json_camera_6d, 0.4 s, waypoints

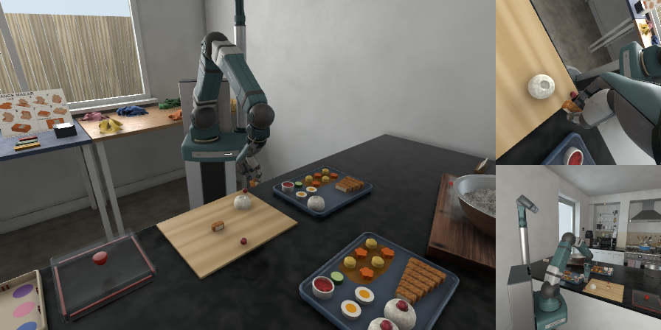R 23 49 961, 37 87 33, -75 6 66, 6, tips 15 31 124, 16 61 126, 7 43 69. Base. Camera 523, -1 -91 -42
{"arm": {"position": [0.023, 0.049, 0.961], "rotation": [-0.550, 0.490, -0.676, -0.750, 0.064, 0.658], "gripper": 0.006, "thumb": [0.015, 0.031, 0.124], "index": [0.016, 0.061, 0.126], "middle": [0.007, 0.043, 0.069]}, "base": [0.000, 0.000, 0.000]}

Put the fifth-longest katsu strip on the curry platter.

{"arm": {"position": [0.153, 0.043, 0.970], "rotation": [-0.006, 0.570, -0.821, -0.875, 0.395, 0.281], "gripper": 0.000, "thumb": [0.015, 0.036, 0.123], "index": [0.016, 0.055, 0.124], "middle": [0.007, 0.043, 0.069]}, "base": [0.000, 0.000, 0.001]}
